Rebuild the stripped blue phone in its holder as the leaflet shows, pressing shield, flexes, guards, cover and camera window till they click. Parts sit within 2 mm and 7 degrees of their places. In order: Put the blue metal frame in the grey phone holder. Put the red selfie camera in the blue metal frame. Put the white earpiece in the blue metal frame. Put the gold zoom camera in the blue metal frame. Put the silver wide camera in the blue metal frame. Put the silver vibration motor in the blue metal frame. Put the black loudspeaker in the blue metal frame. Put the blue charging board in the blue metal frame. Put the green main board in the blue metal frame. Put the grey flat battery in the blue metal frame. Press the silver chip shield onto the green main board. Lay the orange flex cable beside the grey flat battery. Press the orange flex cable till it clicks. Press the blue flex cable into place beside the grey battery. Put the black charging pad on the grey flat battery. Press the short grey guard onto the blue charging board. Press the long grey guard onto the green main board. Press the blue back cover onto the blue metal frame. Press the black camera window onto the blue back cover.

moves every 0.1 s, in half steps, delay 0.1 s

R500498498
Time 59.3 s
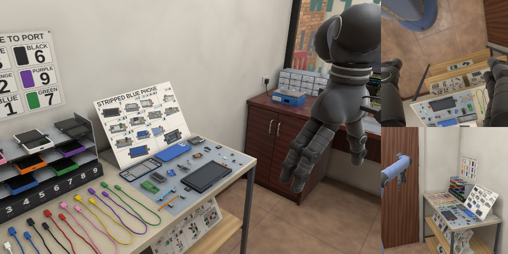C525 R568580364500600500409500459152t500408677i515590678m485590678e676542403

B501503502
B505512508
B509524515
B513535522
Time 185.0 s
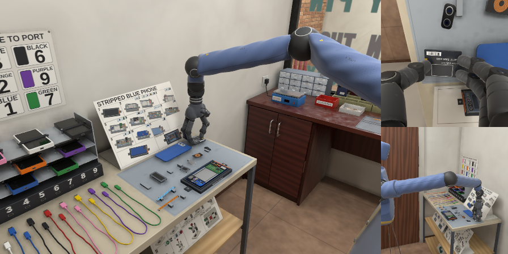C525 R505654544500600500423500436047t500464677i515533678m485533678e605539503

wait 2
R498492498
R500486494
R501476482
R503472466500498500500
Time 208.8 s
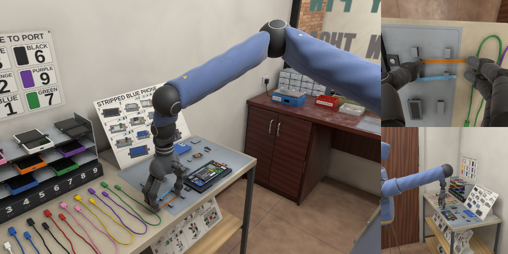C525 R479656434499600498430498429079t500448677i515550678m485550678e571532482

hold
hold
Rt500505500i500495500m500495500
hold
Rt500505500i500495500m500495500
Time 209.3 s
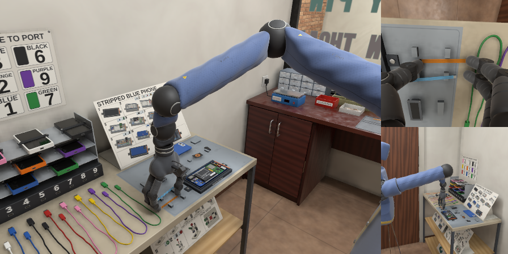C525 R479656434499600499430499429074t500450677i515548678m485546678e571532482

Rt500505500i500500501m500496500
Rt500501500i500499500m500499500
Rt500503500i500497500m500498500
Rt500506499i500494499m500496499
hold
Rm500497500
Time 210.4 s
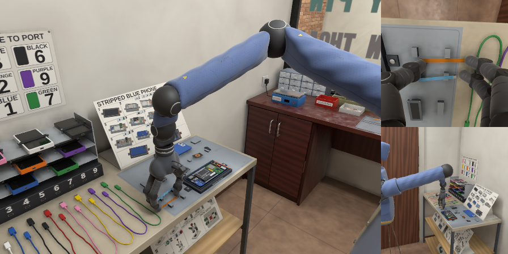C525 R479656434499600498430498429066t500455676i515547678m485540678e571532482

R500496498
R500496498
R500494498
R500490498
R500484500e502490498
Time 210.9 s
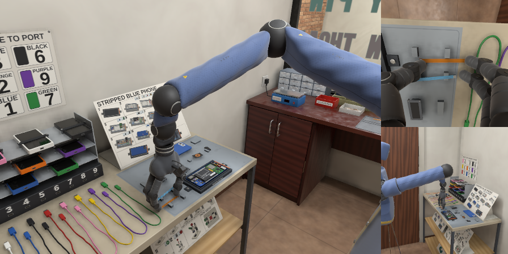C525 R479655434499600498430498429066t500455676i515547678m485540678e572531482

R510476506e512482502
R521470519502502502500
R543472538504502502500
R560476554504502502500
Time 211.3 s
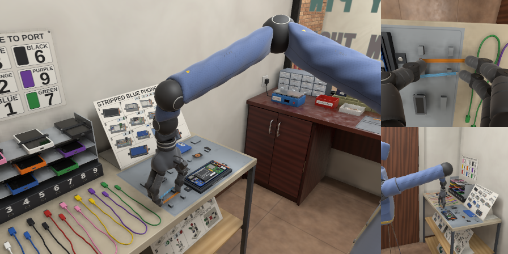C525 R482651438498600499429498429066t500455676i515547678m485540678e578526485

R571482567504502502500e580484543
R575490571504502502500e584488543
R577496571506502502500e584494541
R575498569506504502500e584498539
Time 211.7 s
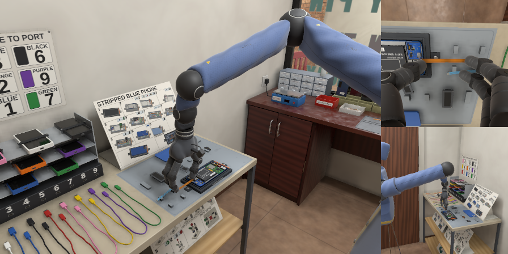C525 R497648453496600502428499430066t500455676i515547678m485540678e596523494

R571500567506504502500e581500535
R564502559504502502500e573502529
R546502542
R527502525502500500500
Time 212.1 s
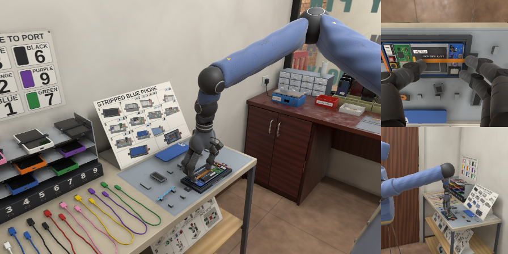C525 R512648467493600505427499432066t500455676i515547678m485540678e612523501

R512500510
hold
hold
hold
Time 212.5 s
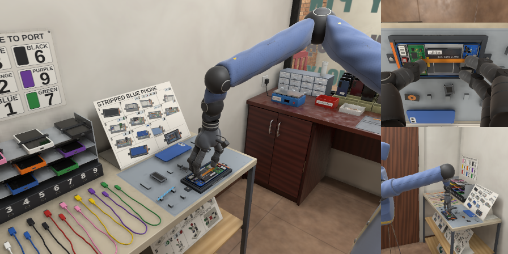C525 R514649469493600506427499432066t500455676i515547678m485540678e614523501

R500502498
R502506498
R500506498500500498500
R500504498
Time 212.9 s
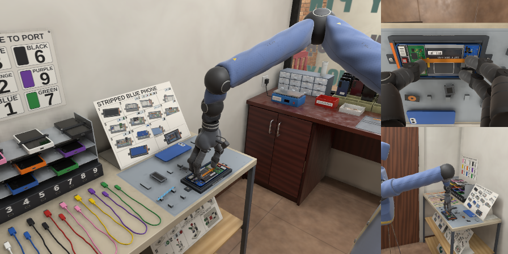C525 R514650470494600506427500432066t500455676i515547678m485540678e614524501

R500502496
hold
hold
R500498498
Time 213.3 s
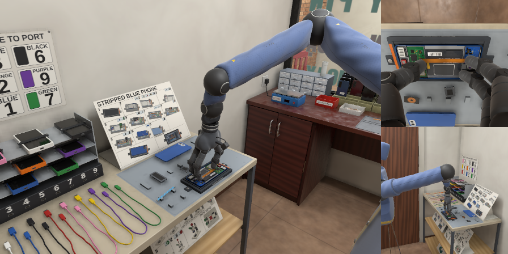C525 R514651469494600506427500432066t500455676i515547678m485540678e613524501

hold
hold
hold
R498498496
hold
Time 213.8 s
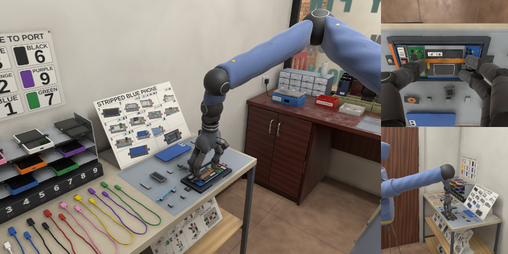C525 R514651469494600506427500432066t500455676i515547678m485540678e613524502

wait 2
Rt500503500i500495500m500501500
Rt500499500i500498500m500504500
Rt500496500i500501500m500508500
Rt500495500i500502500m500508500
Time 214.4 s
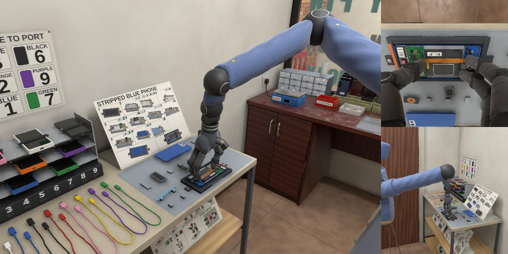C525 R514651469494600506427500432069t500454676i515547678m485543678e613525501

hold
hold
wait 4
R500496498
R500494498
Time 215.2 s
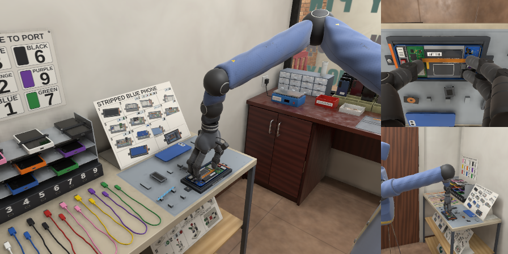C525 R514651469494600506427500432076t500450676i515549678m485548678e613524501

R500492496
R500490496
R500490498
hold
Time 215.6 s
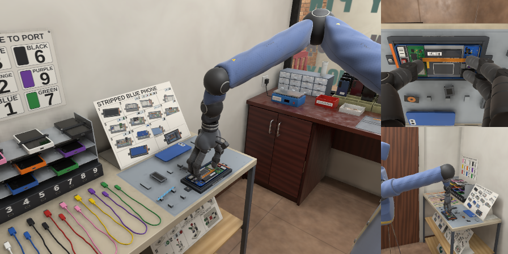C525 R514649469494600506427500432076t500450676i515549678m485548678e613524501

hold
hold
R500498498t500509500i500492500m500492500
R502498502t500512500i500488500m500488500
R504498506498498502500t500512500i500488500m500488500
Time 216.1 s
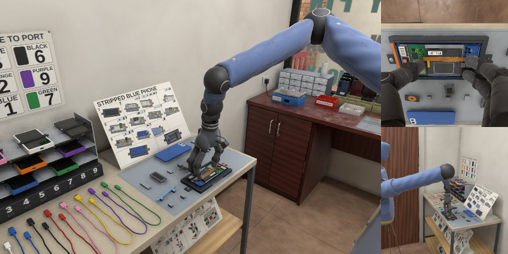C525 R514649470494600506427500432064t500457676i515543678m485542678e614524501

R506498510496498502500t500512500i500488500m500488500
R508496510496498502500t500507500i500493500m500493500
R506496510496496500500t500507498i500494498m500494499
R506498512496496500500t500502500i500497500m500498500
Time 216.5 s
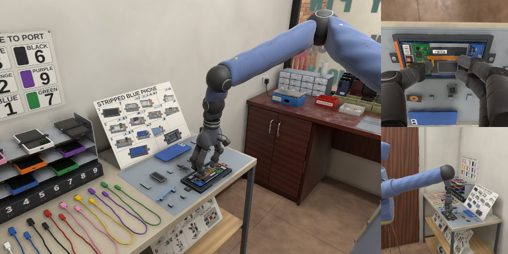C525 R516649472493600503429497430042t500468676i515532678m485532678e618525503

R506498512t500502500i500498500m500498500
R508498512496498502500t500512497i500490498m500491498
R508498512496496502500t500502500i500498500m500498500
R508498512t500505499i500495499m500496499
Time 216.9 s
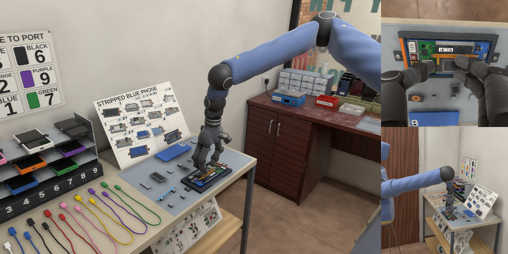C525 R517649476492600500430495429028t500476674i515525677m485526677e622526505

R506498510498498500500t500513496i500489497m500489497
R504498506498498500500t500497502i500502501m500501501e508502502
R502500502498498500500
R500500500
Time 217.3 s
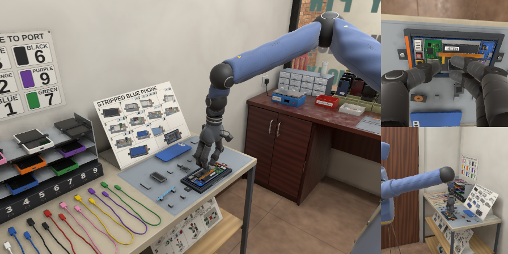C525 R518650478492600498431493428027t500475676i515524677m485524677e624526505

R500504498t500496501i500503501
R500506498
R500510498
R500510498
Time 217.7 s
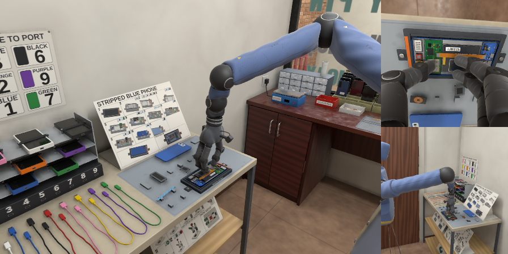C525 R518651478492600498431493428033t500471677i515527678m485527678e624527506

R500514496
R500520498
R500526498
R500528498
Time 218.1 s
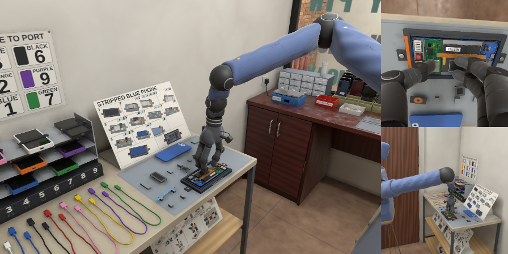C525 R518651478493600498431494428033t500472676i515528677m485527678e623528506

R500530496t500499501
R500530496502500500500
Ri500500502
R500528496502500500500
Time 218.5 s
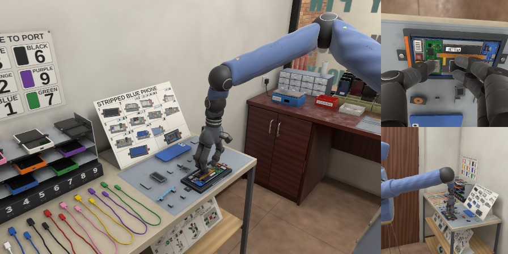C525 R518651478494600499431495428034t500471676i515527677m485527678e622528505

Rt500499502
R500528498502500500500
Ri500501503
Rt500499502
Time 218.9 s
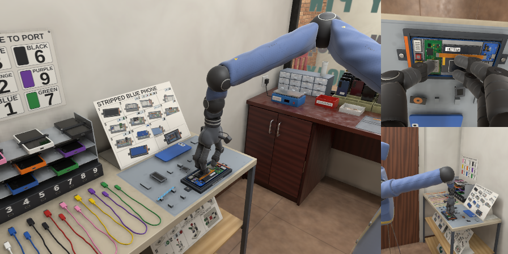C525 R518651478496600500431497428034t500471676i515527677m485527678e620527505

R502528498
Rt500500502i500502503
hold
R502528498i500503503
R502522498i500503503
R502512498500500504500
R502504498e518506507
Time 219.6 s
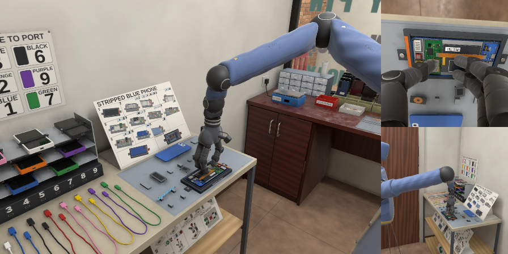C525 R518651478496600499431496428033t500471677i515526678m485527678e621527505

R502494498i500504502e516496503
R500486496t500499500e512492500
R500478496
R502482496t500500499i500499499
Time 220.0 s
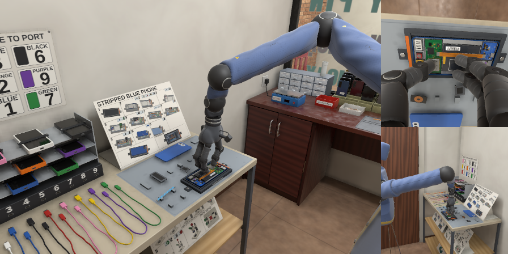C525 R518650478494600499431495428035t500471678i515530680m485527678e622525504

Rt500500499i500498498
hold
R498498498
hold
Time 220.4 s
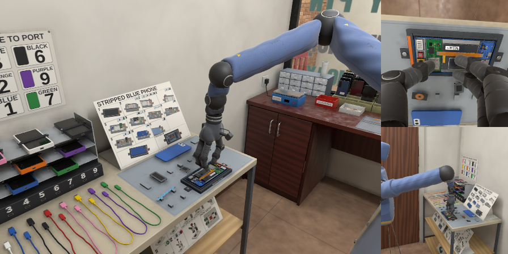C525 R518648478494600499431495428034t500471677i515528678m485527678e623525504

hold
R488496488500498500500t500492500i500508500m500509501
R475496475500496500500t500484500i500516500m500517501
R452498456500492498500t500479500i500521500m500522500
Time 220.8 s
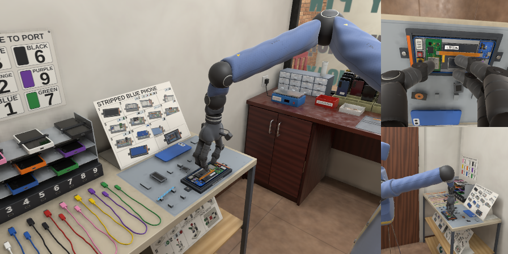C525 R516648476494600499432495427042t500467677i515531678m485531678e620525504

R434498439500490498500e417498475
R421498429500488496500e403496466
R415498425500488496500m500503500e398500460
R415500423500488498500e400504456
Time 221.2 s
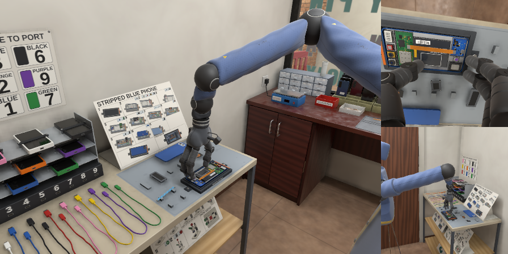C525 R502648464496600499438497422078t500449677i515549678m485550678e600524496

R415498423500488498500e402504452
R421498427500488498500e406508450
R427502433500490498500e416510453
R448508452502492500500
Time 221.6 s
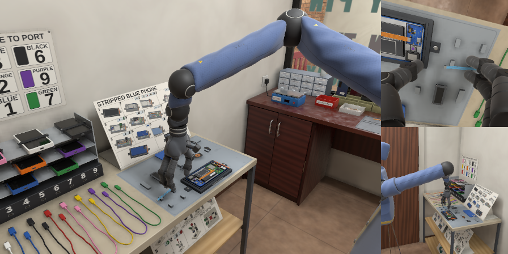C525 R485648448499600498444498417079t500449677i515550678m485550678e580524485

R467510471
R487510485500498500500
R496506494
R500502498
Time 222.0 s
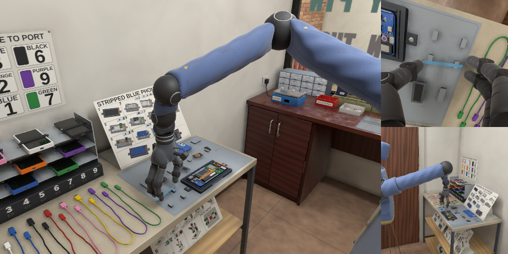C525 R479650442500600499447499415079t500449677i515550678m485550678e574526482

hold
hold
R500504498
R502510498
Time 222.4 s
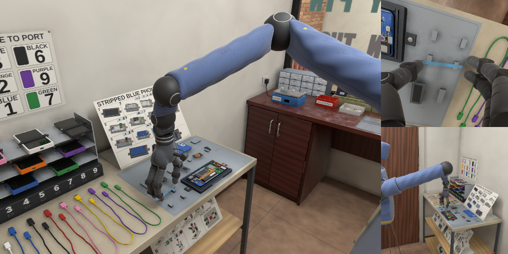C525 R479651442500600499447499415079t500449677i515550678m485550678e575526482

R502512498
R500510498
R500508496
R500504496
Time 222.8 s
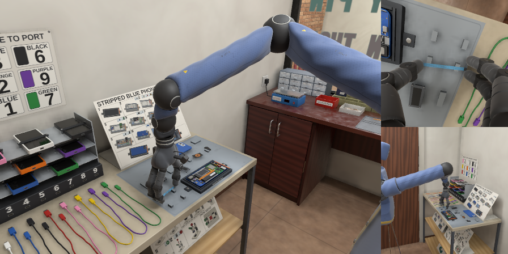C525 R479654443500600499447499415079t500449677i515550678m485550678e574528483

R500502496
R500500498
R500500498
hold
hold
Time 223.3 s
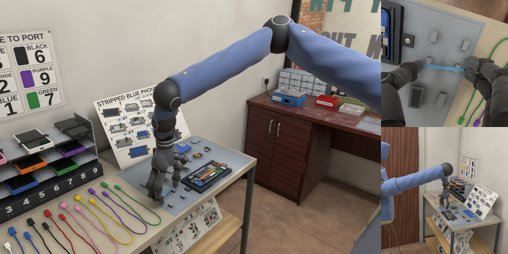C525 R479654442500600499447499415079t500449677i515550678m485550678e574528483

Rt500505500i500495500m500495500
hold
Ri500495500m500495500
Rt500505500i500496500m500499500
Rt500502500i500499500
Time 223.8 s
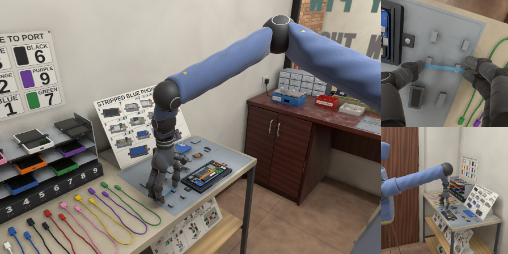C525 R479654442500600499447499415071t500453677i515544678m485548678e574528483

Rt500504499i500497499m500496499
Rt500505499m500495499
hold
hold
hold
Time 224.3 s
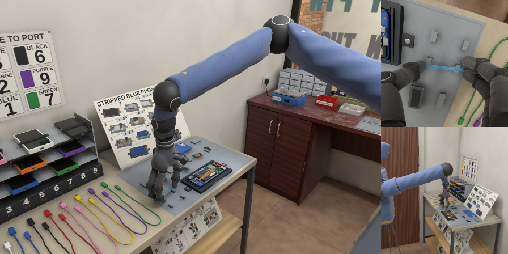C525 R479654442500600499447499415068t500454676i515542677m485547678e574528483

R500492498
R502486498
R512478502
R526472511500502500500
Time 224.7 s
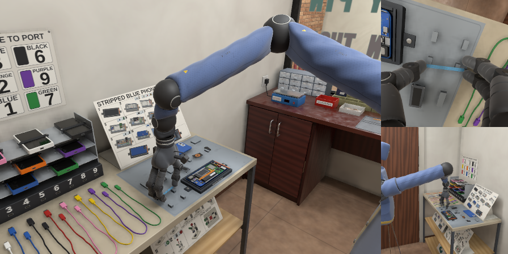C525 R480652443500600499447499415068t500454676i515542677m485547678e576527483

R547472522500506500500e547482524
R567478533500506500500e563482533
R580486539500506500500e574490541
R586494544500508498500e578498543
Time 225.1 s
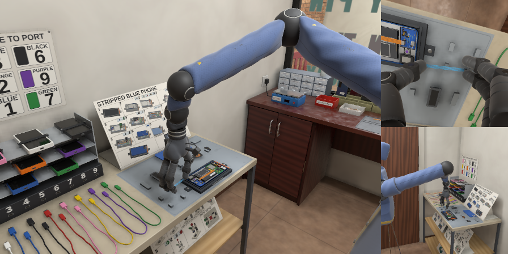C525 R493648450499600499444498417068t500454676i515542677m485547678e589523490

R590498544500508498500e580502541
R588500542500508498500e581502537
R582500539500508498500e577502533
R573502535500508498500
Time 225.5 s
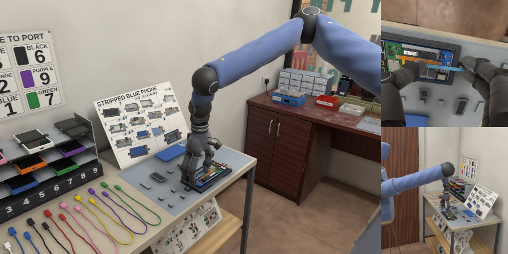C525 R511648460499600499439499421068t500454676i515542677m485547678e607522498

R553502524
R533502515502502498500
R516500505
R504500500
